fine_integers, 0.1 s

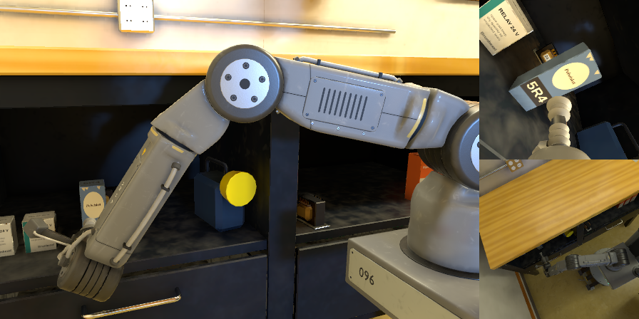R 576 -376 85, 0 -100 0, -26 0 97, 0. Base. Camera 563 392 369, -35 -91 -22, -93 36 0
57573,-37585,8465,15605,-2064,2072,0,0,0,0

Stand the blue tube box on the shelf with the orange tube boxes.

56827,-41176,7775,15621,-1970,2154,0,0,-1,0
